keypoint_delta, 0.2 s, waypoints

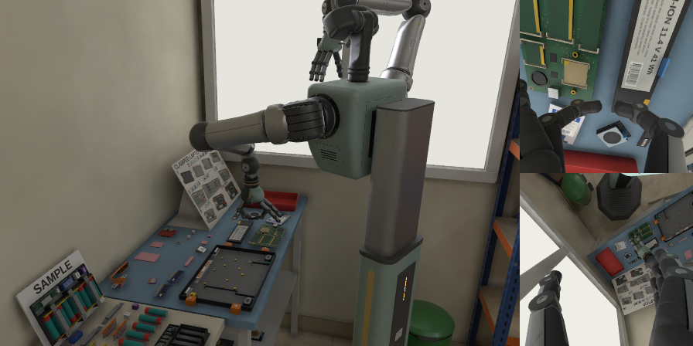R 256 186 1606, 0 100 0, -70 0 -71, 126, tips 0 -75 145, 23 74 147, 0 74 147, -23 74 147. L -23 750 1549, 6 100 -1, -98 6 18, 15, tips 0 19 129, 23 -102 129, 0 -13 130, -23 -102 129. Base. Camera 790, 0 34 94, 100 0 0

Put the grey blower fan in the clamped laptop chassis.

R500500500501500500501500500 L490501538508500502492500483t500497499i500502502m500502499r500502502 B500500500
